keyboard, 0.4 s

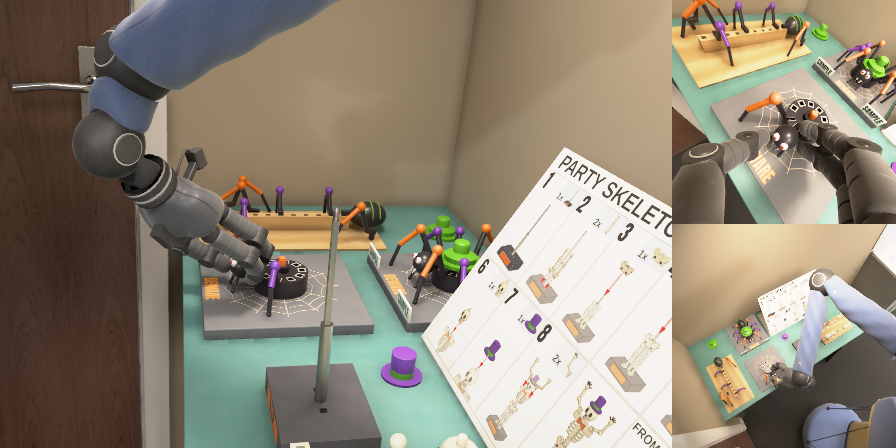R -103 419 872, 49 73 48, 84 -24 -49, 36, tips 0 -30 177, 15 29 178, -15 28 178. Base. Camera 1276, 3 37 93, 100 -8 0

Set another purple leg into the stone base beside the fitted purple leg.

> a8 r16 s8
